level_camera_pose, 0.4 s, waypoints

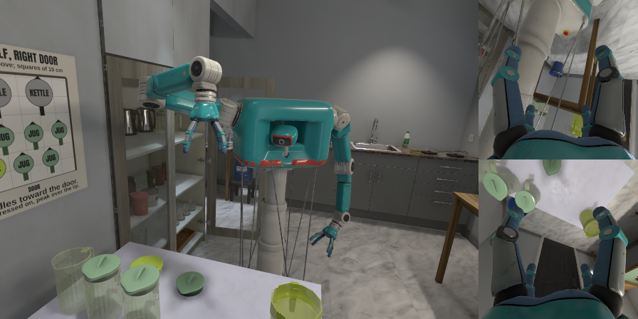R -93 150 730, 1 99 -14, 81 -9 -58, 126, tips 0 -70 124, 70 0 123, 0 70 123, -69 0 124. L 479 790 1278, -61 69 -39, 75 66 -1, 126, tips 0 73 123, 73 0 123, 0 -73 123, -73 0 123. Base. Camera 1476, 1 24 97, 100 -4 0
R477538433501599486581491442126t500500500i500500500m500500500r500500500 L620697570439569461575566499126t500500500i500500500m500500500r500500500 B500500500

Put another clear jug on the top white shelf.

R477537433501599486581491442125r501500500 B531499516
